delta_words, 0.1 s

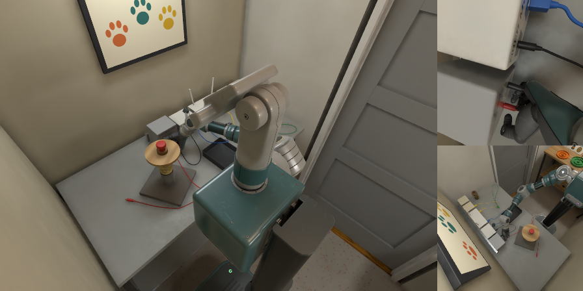R -256 916 867, -92 29 -25, 24 95 21, 15, tips 17 27 106, 17 69 108, 7 44 75, -10 40 67, -21 39 60. Base. Camera 961, 2 73 69, 100 -2 0

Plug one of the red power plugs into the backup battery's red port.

R right 13 up 2 near 1 tipaway 0 open 1t500500499i500501500m500500500r500500500l500500500 B500500500
